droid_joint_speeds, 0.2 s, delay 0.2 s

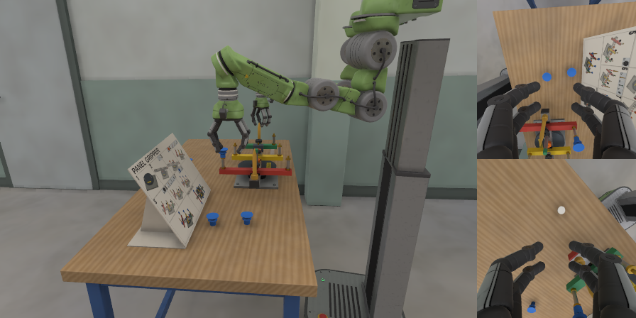R joints 22 6 65 38 126 140 -38, 537 -383 197, 0 0 -100, -79 61 0, 40, tips 18 -28 147, 18 27 146, -18 28 146, -18 -28 146. L joints 27 -1 94 23 114 156 -89, 490 399 296, 0 -1 -100, 100 7 0, 51, tips 18 33 147, 18 -33 147, -18 -34 146, -18 34 147. Torso joints 837. Base. Camera 228 1260 572, 25 -91 -33, -97 -25 -2

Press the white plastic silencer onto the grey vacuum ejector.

[0.17, -0.17, -0.16, -0.05, 0.42, -0.62, 0.31, 0.68, 0.000, 0.000, 0.000, 0.000, 0.000, 0.000, 0.000, 0.000, 0.000, 0.000, 0.000, 0.000, 0.00, 0.03, 0.00, -0.03, -0.01, 0.01, -0.01, 0.59, 0.000, 0.000, 0.000, 0.000, 0.000, 0.000, 0.000, 0.000, 0.000, 0.000, 0.000, 0.000, -0.007, 0.000, 0.000, 0.00]
